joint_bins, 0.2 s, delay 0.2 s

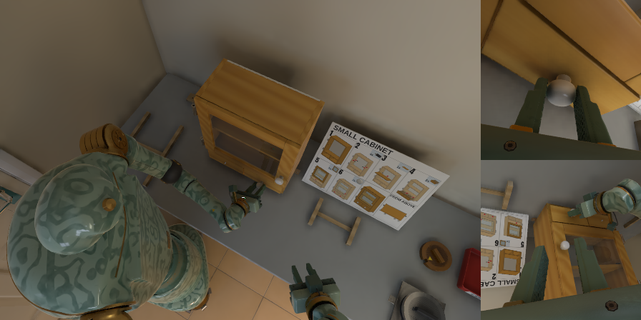R joints 66 34 -28 85 138 -128 0, 534 -190 329, 2 66 -75, -100 5 2, 30. L joints 26 6 -54 85 -8 -117 -24, 510 158 56, 69 62 -39, 72 -54 43, 30. Torso joints 358. Base. Camera 363 -218 1181, 8 41 -91, 98 -20 -1

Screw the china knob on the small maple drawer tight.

128 128 128 128 128 128 128 69 138 133 114 127 150 115 64 63 128 128 128 128
